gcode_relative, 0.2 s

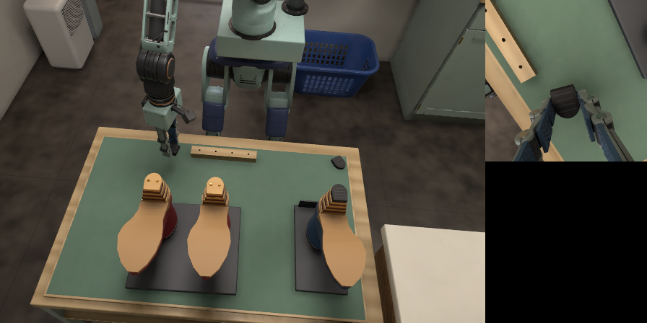R 430 -201 112, 0 0 -100, 97 -23 0, 34. Base. Camera 1050 5 932, -58 0 -82, -7 100 5

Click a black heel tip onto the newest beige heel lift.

G91 G1 X25.6 Y18.0 Z40.1 A-0.1 B0.1 C-9.2 S22.1
